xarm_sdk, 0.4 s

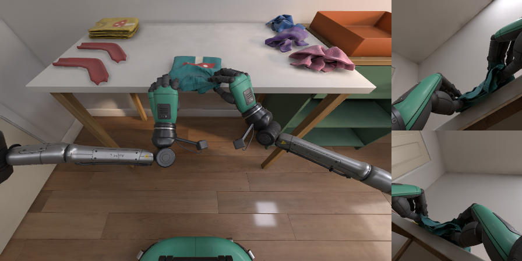R 622 -55 828, 74 65 -19, 14 13 98, 4, tips 14 33 125, 22 53 126, 1 51 127, -13 48 122, -28 49 110. L 615 64 826, 99 -2 -12, -12 1 -99, 1, tips 15 -36 126, 22 -53 126, 1 -51 126, -13 -47 122, -28 -49 109. Base. Head 0 32. Camera 247 0 1084, 59 0 -81, 0 -100 0
right.set_servo_cartesian([622.0, -54.5, 828.2, 101.1, 0.1, 131.3])
right.set_gripper_position(32)
right.move_thumb(13.7, 33.4, 125.5)
right.move_index(21.5, 52.7, 125.9)
right.move_middle(1.1, 51.2, 126.8)
right.move_ring(-12.8, 47.5, 122.0)
right.move_little(-27.6, 48.8, 109.6)
left.set_servo_cartesian([615.0, 64.3, 825.6, -97.0, 0.2, -91.3])
left.set_gripper_position(6)
left.move_thumb(15.0, -36.2, 125.6)
left.move_index(21.7, -52.7, 126.4)
left.move_middle(1.2, -51.0, 126.0)
left.move_ring(-12.5, -47.3, 121.7)
left.move_little(-27.6, -48.9, 109.3)
base.move(0.0, 0.0, 0.0)
head.move(-0.1, 32.0)

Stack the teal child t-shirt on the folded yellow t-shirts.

right.set_servo_cartesian([635.0, -55.9, 862.5, 106.3, -0.1, 131.3])
right.set_gripper_position(0)
right.move_thumb(19.3, 73.9, 105.9)
right.move_index(19.3, 32.3, 116.0)
right.move_middle(5.5, 38.0, 119.8)
right.move_ring(-12.5, 47.1, 122.0)
right.move_little(-27.8, 49.7, 109.5)
left.set_servo_cartesian([628.5, 65.0, 859.0, -103.5, 0.1, -91.2])
left.set_gripper_position(0)
left.move_thumb(19.9, -76.9, 104.7)
left.move_index(18.5, -29.1, 115.0)
left.move_middle(4.8, -39.7, 119.9)
left.move_ring(-12.5, -48.0, 121.7)
left.move_little(-27.7, -49.6, 109.3)
